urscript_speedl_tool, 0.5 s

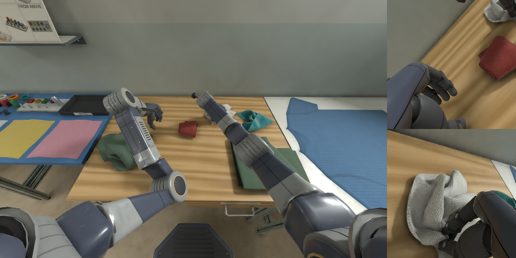R 131 588 602, 3 100 3, 71 -4 70, 4, tips 17 32 125, 22 51 126, 8 49 126, -13 46 122, -28 49 110. L -170 461 437, 0 100 2, -27 2 -96, 35, tips 15 -22 124, 21 -72 125, 4 -72 125, -13 -72 122, -27 -74 110. Base. Head 0 49. Camera 726, 0 75 66, 100 0 0

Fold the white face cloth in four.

speedl(in_tool([-0.006, -0.006, -0.080, -0.06, 0.01, -0.11]), a=5) # right
rq_move(255) # right
set_thumb([0.000, 0.000, 0.000]) # right
set_index([0.000, 0.000, 0.000]) # right
set_middle([0.000, 0.000, 0.000]) # right
set_ring([0.000, 0.000, 0.000]) # right
set_little([0.000, 0.000, 0.000]) # right
speedl(in_tool([0.000, 0.000, 0.000, 0.00, 0.00, 0.00]), a=5) # left
rq_move(160) # left
set_thumb([0.000, 0.000, 0.000]) # left
set_index([0.000, 0.000, 0.000]) # left
set_middle([0.000, 0.000, 0.000]) # left
set_ring([0.000, 0.000, 0.000]) # left
set_little([0.000, 0.000, 0.000]) # left
set_base([0.000, 0.000, 0.000])
set_head([0.00, 0.00])
